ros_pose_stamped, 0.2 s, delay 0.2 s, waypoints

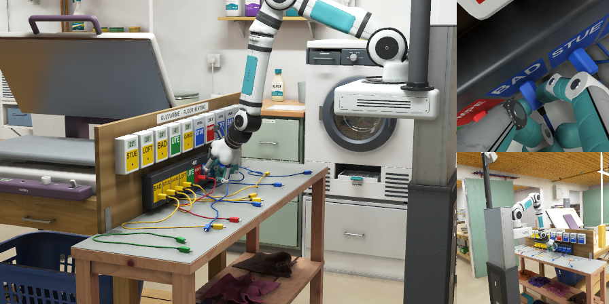R 630 26 55, 61 -20 -76, -79 -8 -61, 39, tips 0 28 100, 13 1 142, 16 22 108, -16 22 108, -11 2 141. Base. Camera -346 2206 562, 38 -91 -18, -92 -38 0
pose: {position: {x: 0.6295, y: 0.0262, z: 0.0555}, orientation: {x: -0.668, y: 0.660, z: -0.308, w: 0.151}}
gripper: {position: 0.0389}
thumb: {thumb_x: 0.0000, thumb_y: 0.0283, thumb_z: 0.1004}
index: {index_x: 0.0128, index_y: 0.0009, index_z: 0.1421}
middle: {middle_x: 0.0159, middle_y: 0.0218, middle_z: 0.1079}
ring: {ring_x: -0.0160, ring_y: 0.0218, ring_z: 0.1085}
little: {little_x: -0.0114, little_y: 0.0023, little_z: 0.1409}
base: {forward: 0.0000, left: 0.0000, turn_left: 0.000}

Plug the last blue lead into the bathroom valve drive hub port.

pose: {position: {x: 0.6317, y: 0.0263, z: 0.0553}, orientation: {x: -0.668, y: 0.660, z: -0.309, w: 0.152}}
gripper: {position: 0.0386}
thumb: {thumb_x: 0.0000, thumb_y: 0.0283, thumb_z: 0.1005}
index: {index_x: 0.0243, index_y: -0.0051, index_z: 0.1416}
middle: {middle_x: 0.0160, middle_y: 0.0219, middle_z: 0.1081}
ring: {ring_x: -0.0157, ring_y: 0.0221, ring_z: 0.1077}
little: {little_x: -0.0239, little_y: -0.0051, little_z: 0.1414}
base: {forward: 0.0000, left: 0.0007, turn_left: 0.000}
